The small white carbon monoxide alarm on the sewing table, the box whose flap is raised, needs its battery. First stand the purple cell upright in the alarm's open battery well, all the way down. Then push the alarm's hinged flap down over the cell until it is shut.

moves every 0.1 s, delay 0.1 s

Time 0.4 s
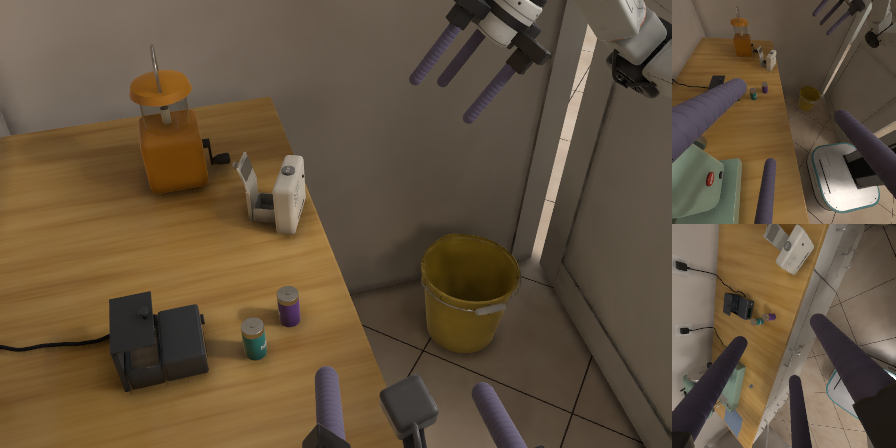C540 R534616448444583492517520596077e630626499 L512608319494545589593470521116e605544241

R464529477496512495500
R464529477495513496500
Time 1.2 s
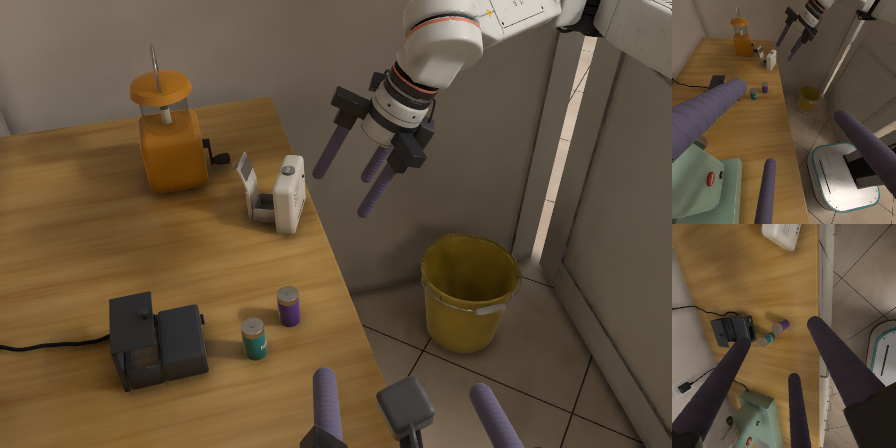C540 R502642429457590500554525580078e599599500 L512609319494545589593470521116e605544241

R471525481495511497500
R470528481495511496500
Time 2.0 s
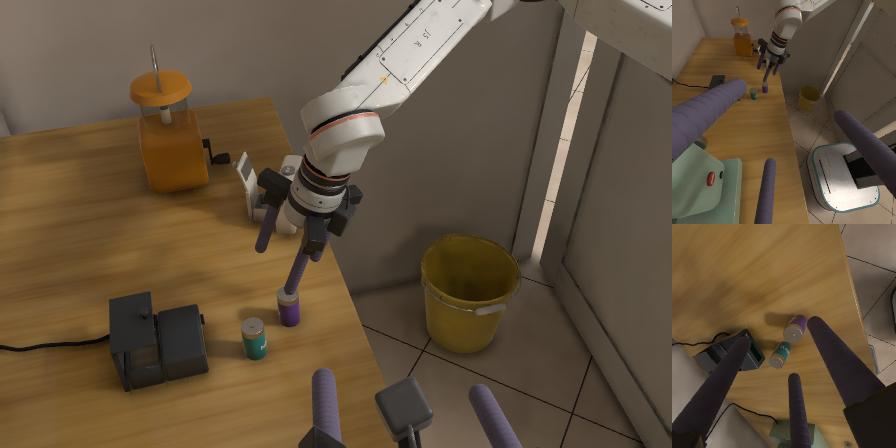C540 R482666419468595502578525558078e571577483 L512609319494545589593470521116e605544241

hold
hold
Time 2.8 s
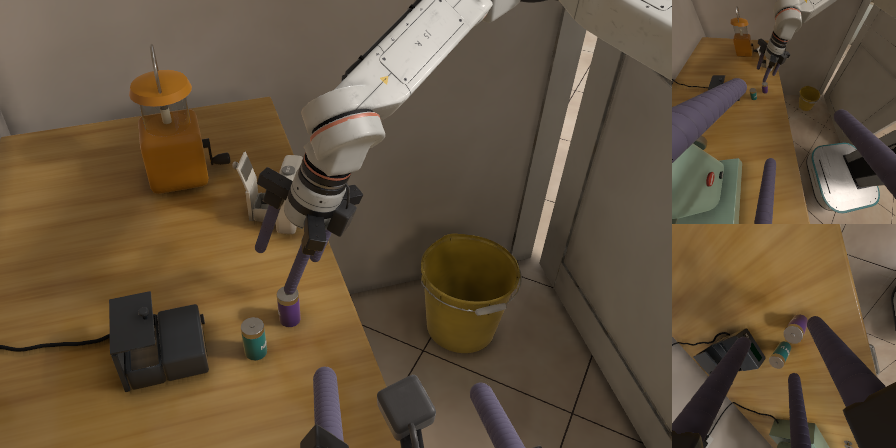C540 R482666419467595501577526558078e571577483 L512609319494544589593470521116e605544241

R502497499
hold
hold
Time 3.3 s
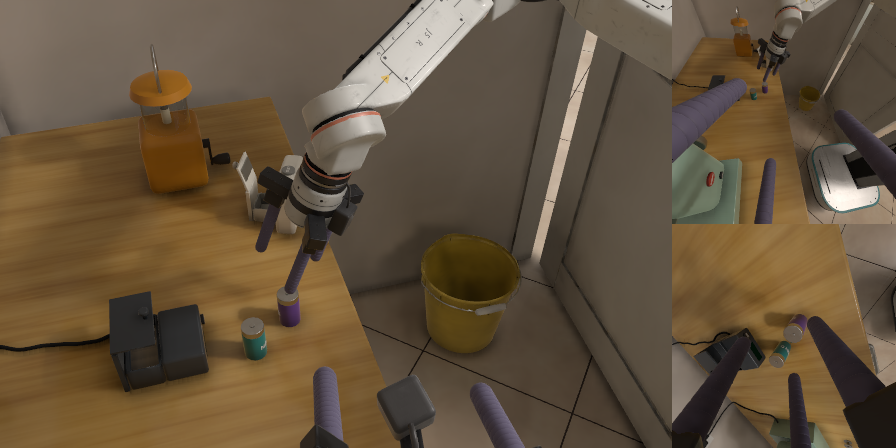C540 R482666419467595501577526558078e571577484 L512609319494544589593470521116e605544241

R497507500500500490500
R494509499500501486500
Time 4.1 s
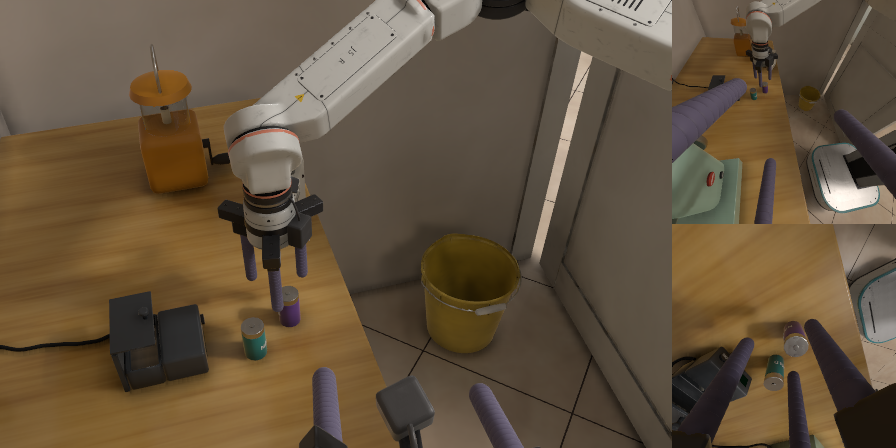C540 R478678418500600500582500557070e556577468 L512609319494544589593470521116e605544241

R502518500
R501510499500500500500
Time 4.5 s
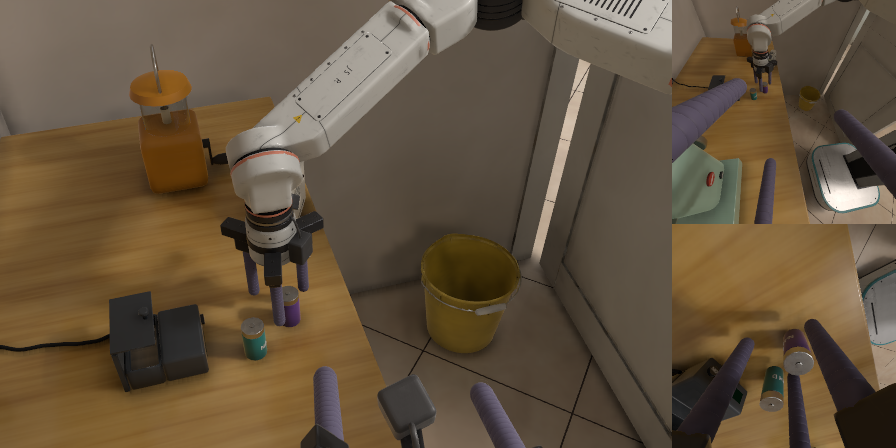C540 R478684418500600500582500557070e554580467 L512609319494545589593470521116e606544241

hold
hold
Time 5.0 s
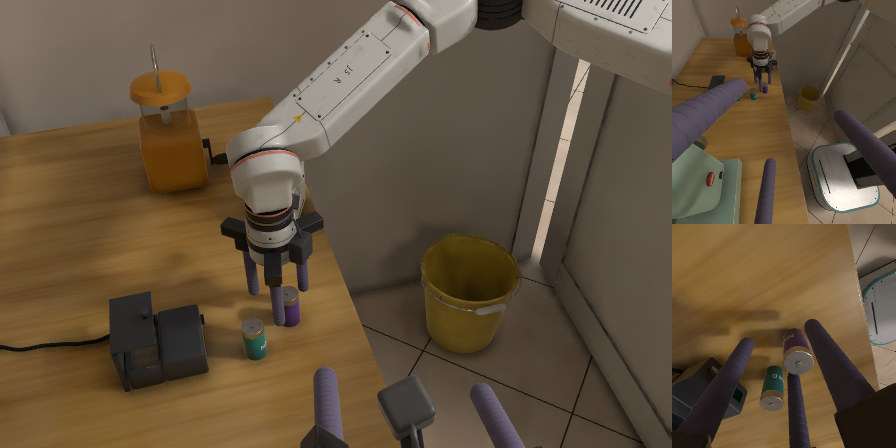C540 R478684418500600500582500557070e554580467 L512609319494544589593470521116e605544241

R501499501500500500460
R501499501501500500460
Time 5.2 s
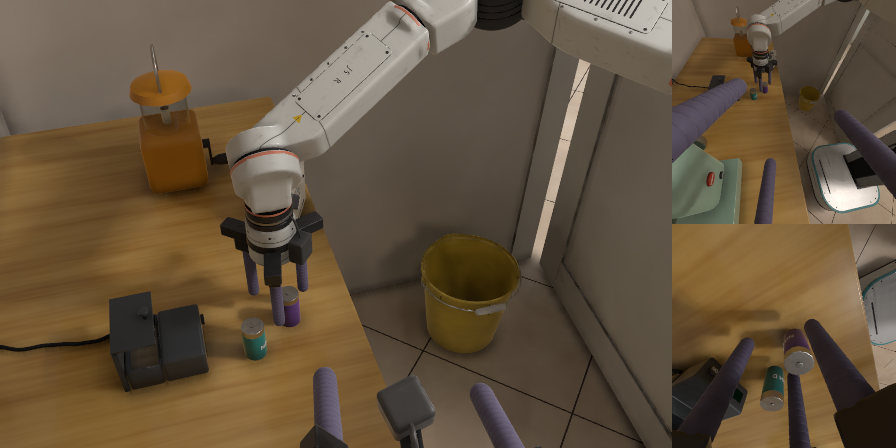C540 R478684419500600499582500557062e554580467 L512609319494544589593470521116e605544241

R501499500501500500474
hold
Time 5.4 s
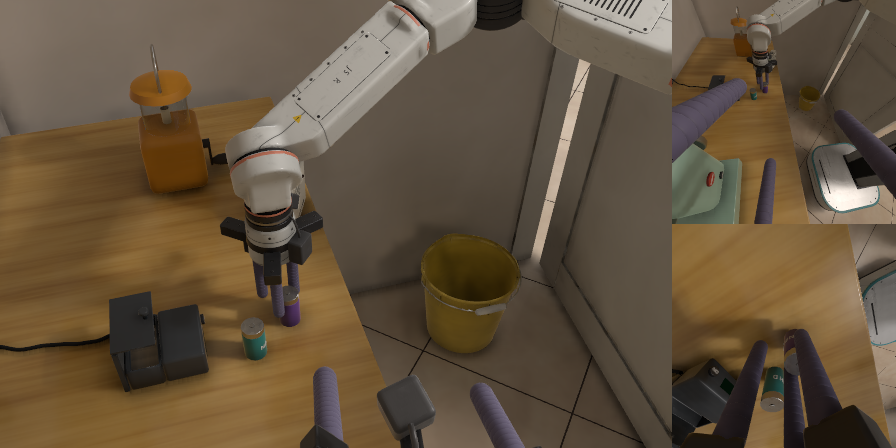C540 R478684419500600500582500557038e554580467 L512609319494544589593470521116e605544241

hold
hold
R500484503
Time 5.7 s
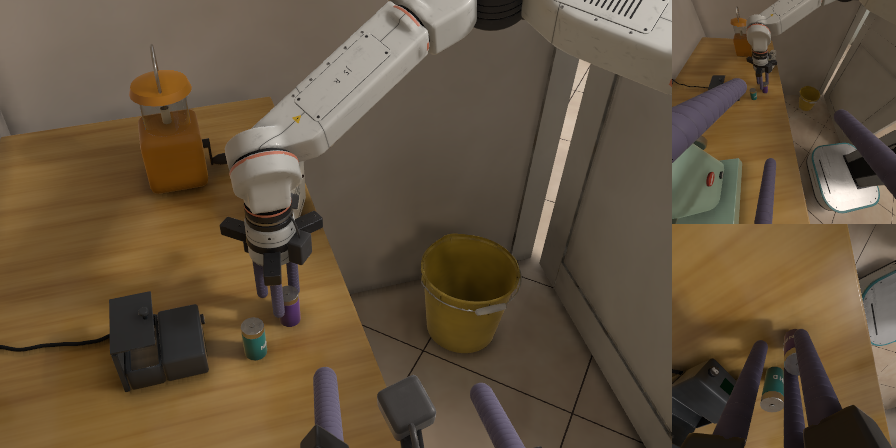C540 R478684419500600500582500557038e554580466 L512609319494544589593470521116e605544241

R499467507
R499453510499500500500
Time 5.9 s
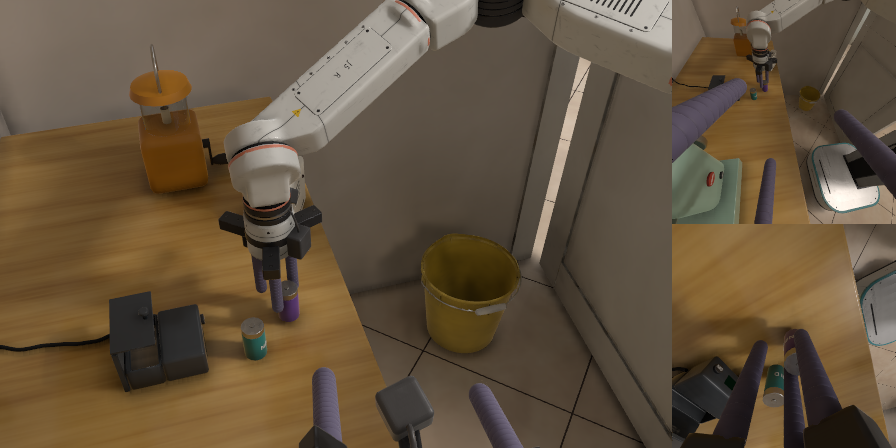C540 R477680420500600500582500557038e555579467 L511609319494544589593470521116e605544241

R499448514
R496449522499500499500
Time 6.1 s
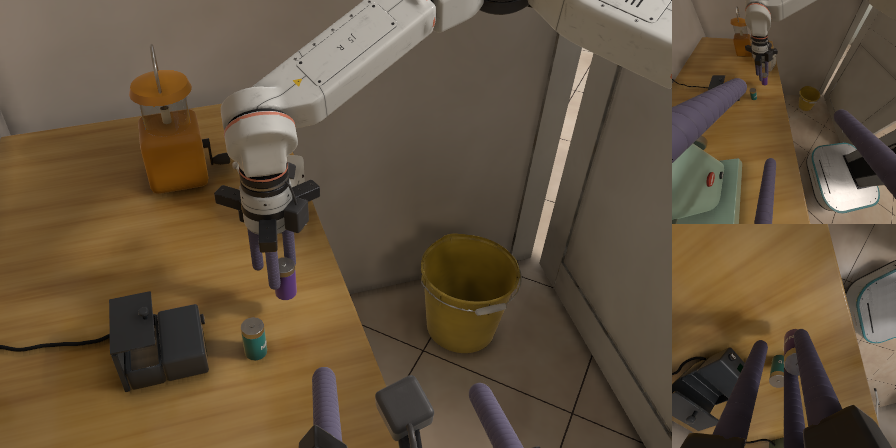C540 R477669422500600499582501557038e558576470 L512609319494544589593470521116e605544241

R493455531499500498500
R491466540
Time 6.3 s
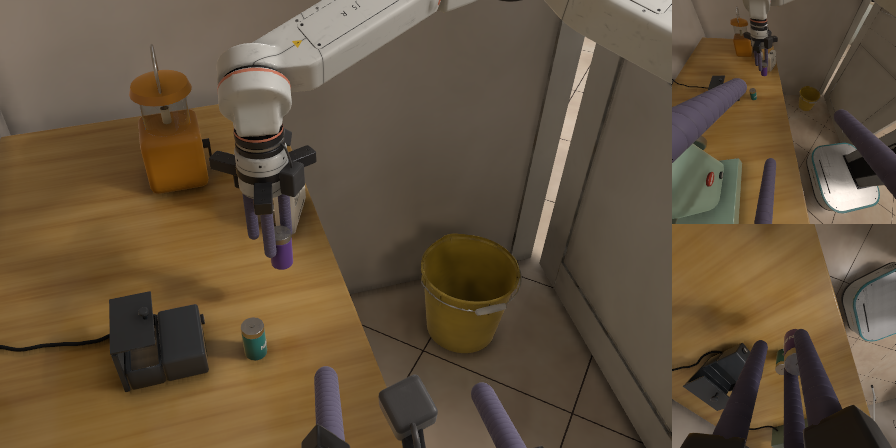C540 R475659428500600498582501558038e561572472 L512608319494544589593470521116e605544241

R490477547500500498500
R489488551499500498500
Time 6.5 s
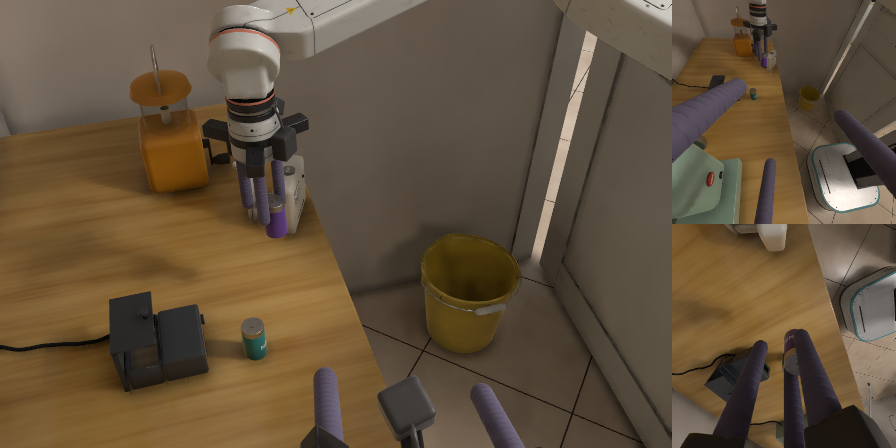C540 R473652438502600497582500558038e563570474 L512609319494544589593470521116e605544241

R488495552499500499500
R488498553499500499500
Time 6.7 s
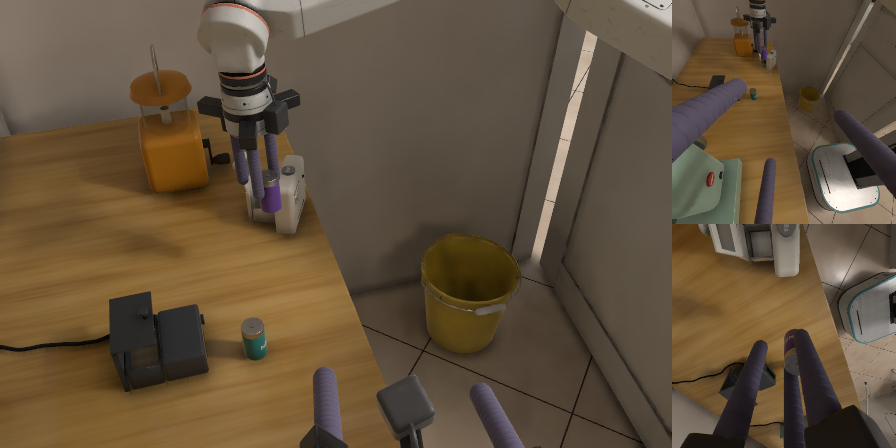C540 R470651449503600496582500558038e563571474 L512609319494544589593470521116e605544241

R489499552
R490499548500500499500
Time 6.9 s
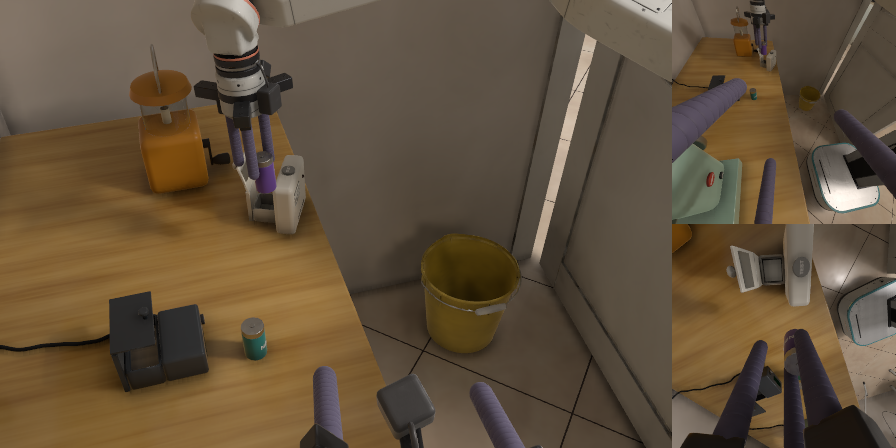C540 R467651461504600495582499558038e563572474 L512609319494544589593470521116e605544241

R490499544500500499500
R491499539
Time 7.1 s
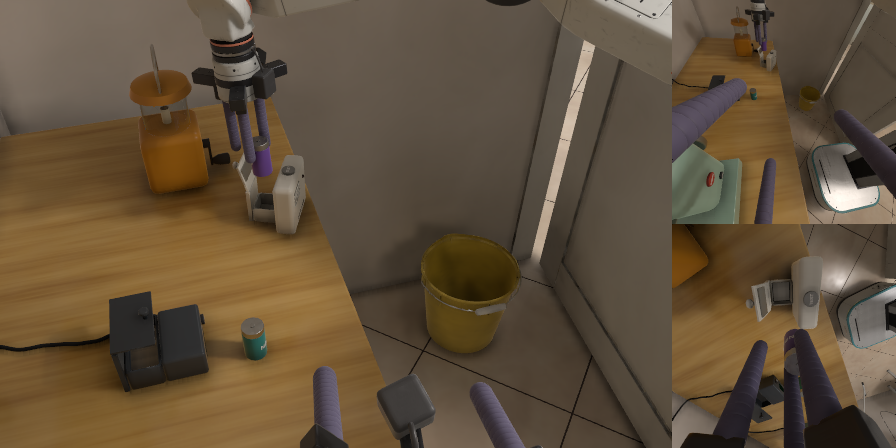C540 R465651472505600494582499558038e561574472 L512609319494545589593470521116e605544241

R494499532500500500500
R497498521
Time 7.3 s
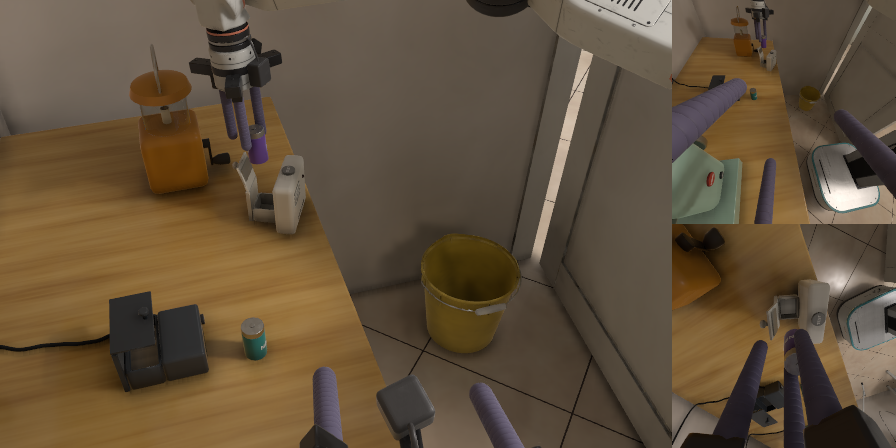C540 R462652481506600494582499558038e557576469 L512609319494545589593470521116e606544241

R499498507
R502498500
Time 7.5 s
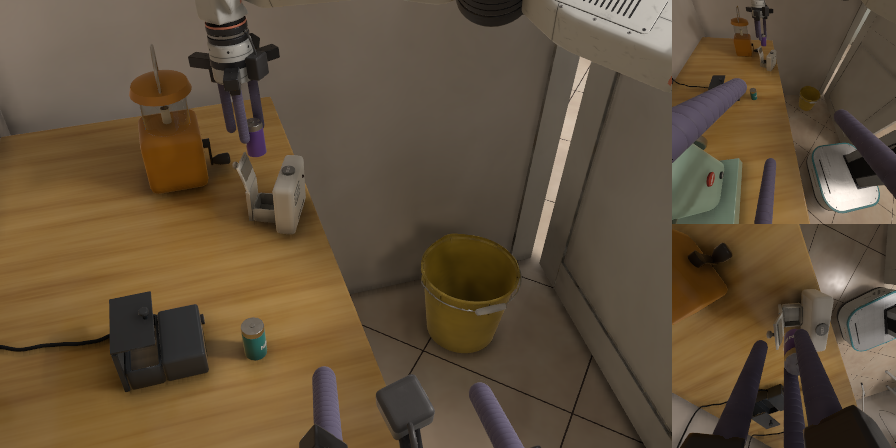C540 R461652484506600493582499558038e554579466 L512609319494545589593470521116e606544241

hold
hold
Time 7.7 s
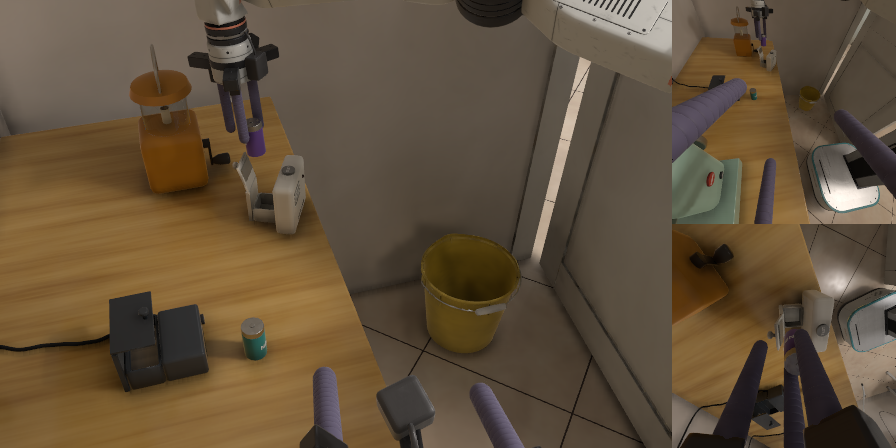C540 R461652484506600494582499558038e554579466 L512609319494544589593470521116e606544241

hold
hold
hold
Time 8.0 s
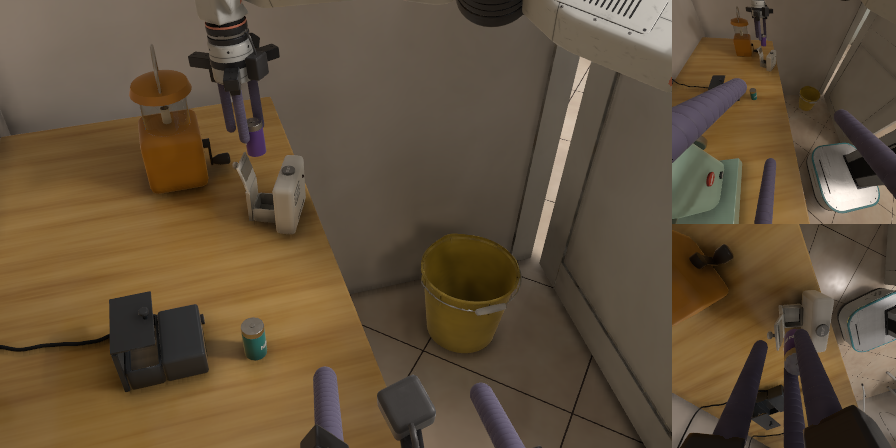C540 R461652484506600494582499558038e554579466 L512609319494544589593470521116e606544241

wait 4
R503498499
hold
hold
R503499499
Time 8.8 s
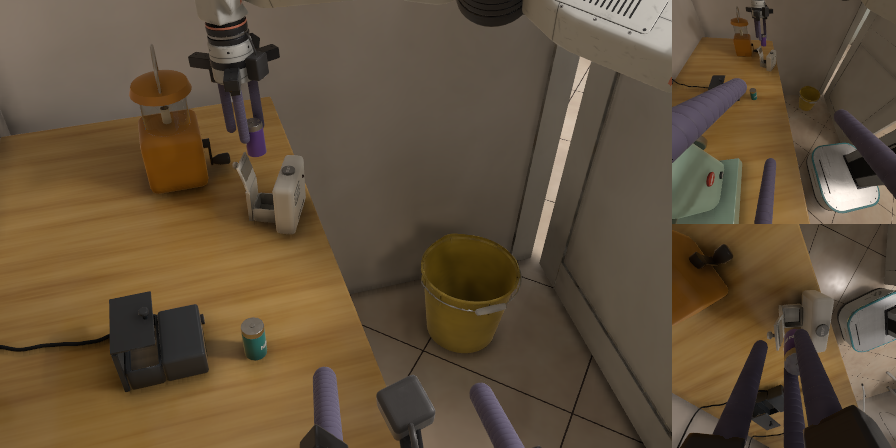C540 R462652484506600494582499558038e555579467 L512609319494544589593470521116e606544241

R502508499
R502517500
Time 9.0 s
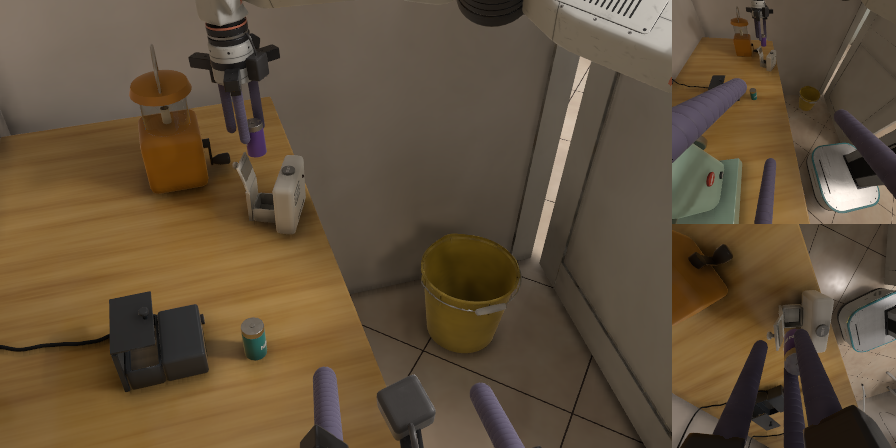C540 R462652484506600494582499558038e555579467 L512609319494544589593470521116e606544241

R503520500
R504517499
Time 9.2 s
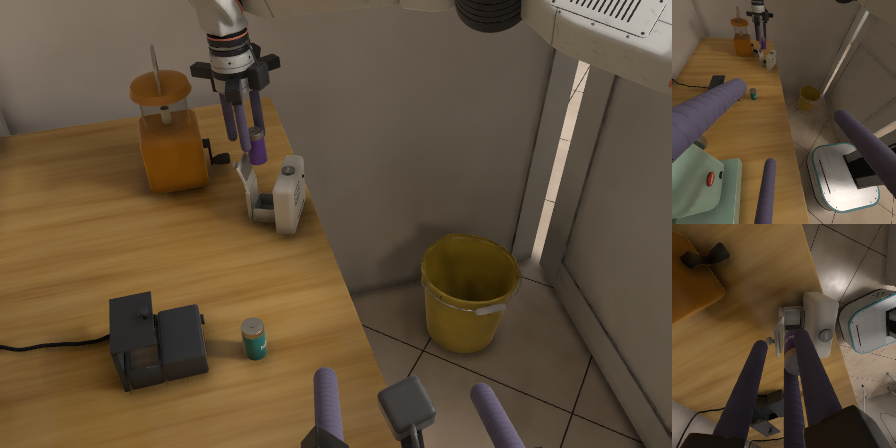C540 R462657485506600494582499558038e554581466 L512609319494544589593470521116e606544241

R506515498
R507515498
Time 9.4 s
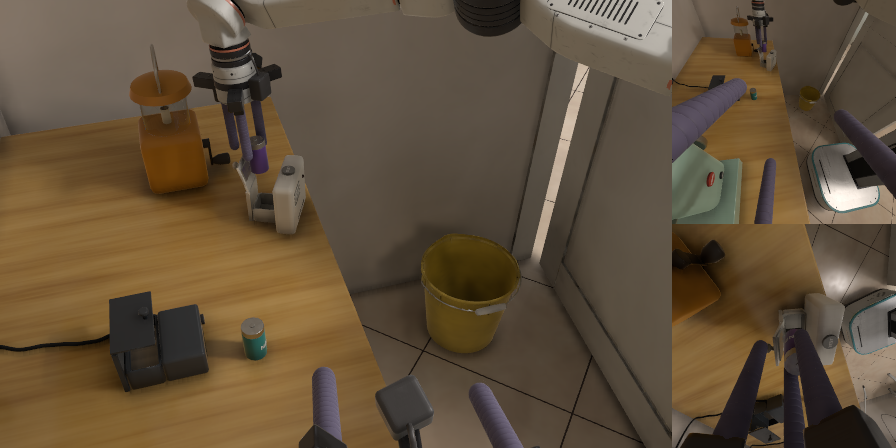C540 R462662484506600494582499558038e554582467 L511609319494545589593470521116e605544241

R507515498
R506515498
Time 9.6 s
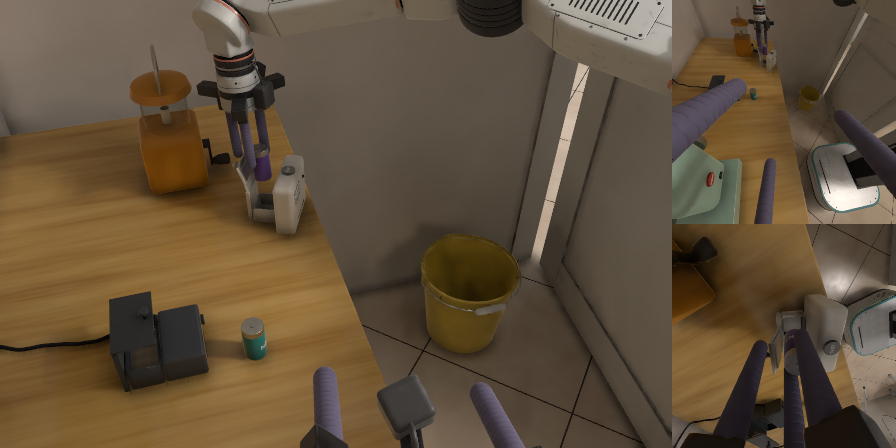C540 R463666484506600494582499558038e555583469 L512609319494544589593470521116e606544241

R505515496500500502500
R504514496500500503500
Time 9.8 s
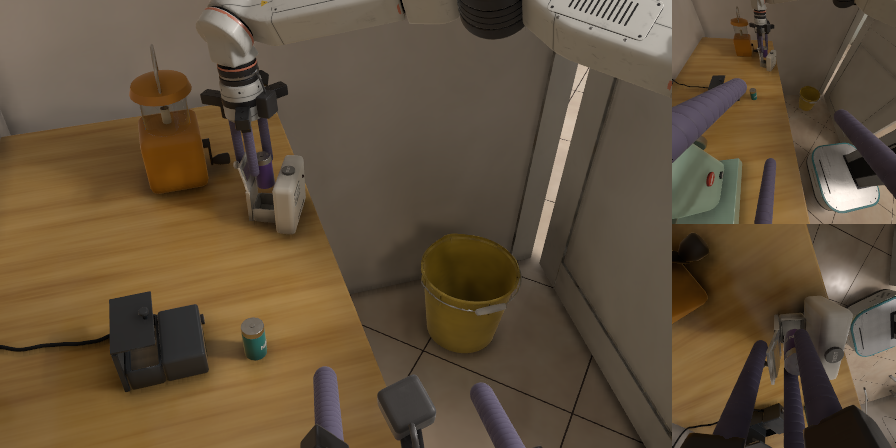C540 R464670484505600494582499558038e556585470 L512609319494544589593470521116e606544241

R504512497500500503500
R504510497500500503500
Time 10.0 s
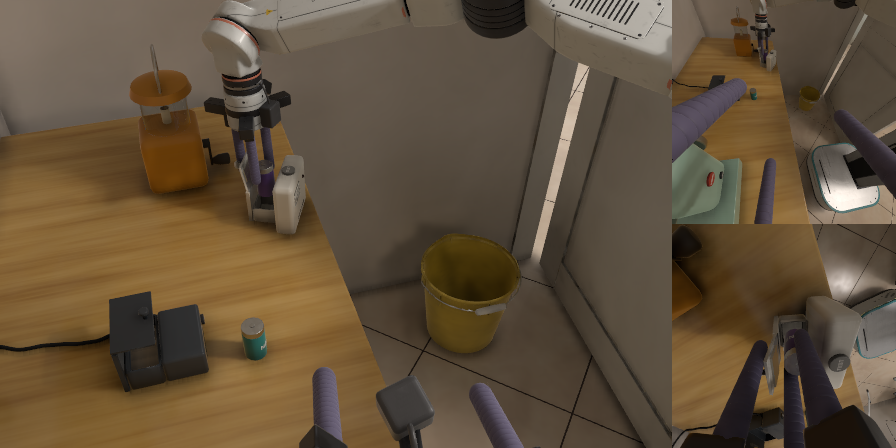C540 R465673483503600494582501558038e558585472 L512609319494544589593470521116e605544241

R503510497501500502500
R503510498501500502500
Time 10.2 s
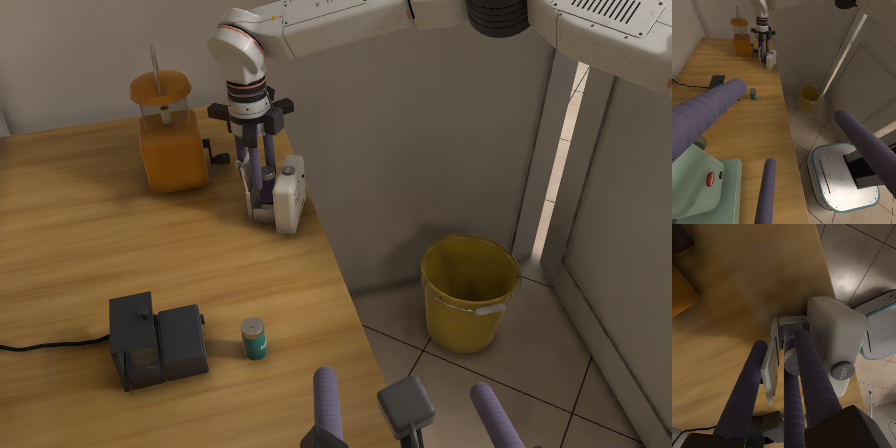C540 R465676483501600494582502558038e559586474 L512609319494544589593470521116e606544241

R502510498
R503509499501500501500
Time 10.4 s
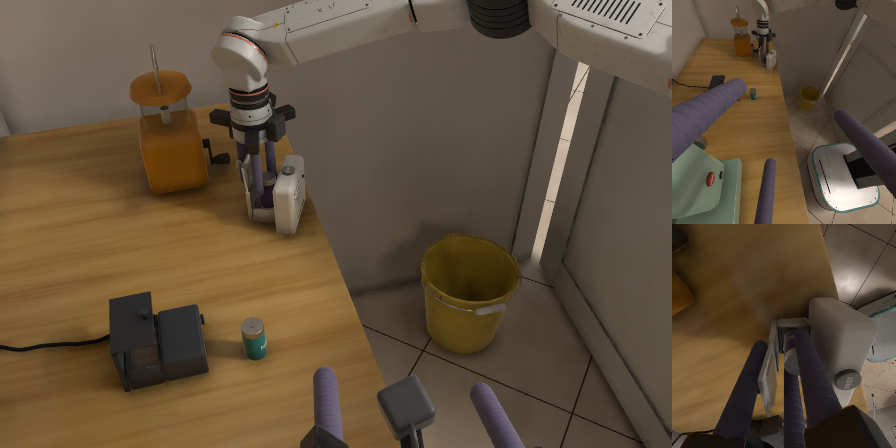C540 R465679482500600495582503558038e560587474 L512609319494544589593470521116e606544241

R502507499
R502505499
